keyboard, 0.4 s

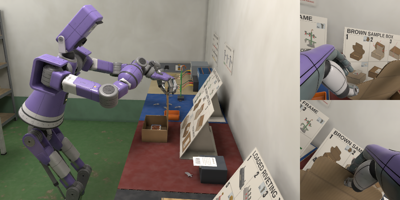R 99 507 1593, 28 96 -3, 96 -28 -9, 0, tips 15 39 124, 22 51 125, 4 52 124, -13 52 122. L 117 548 1754, -6 69 -73, -100 1 9, 34, tips 15 -22 125, 21 -72 126, 4 -71 125, -12 -71 122. Base. Camera 1586, 0 33 94, 100 0 0

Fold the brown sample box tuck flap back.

R> a20 f6 w2 k1 l15
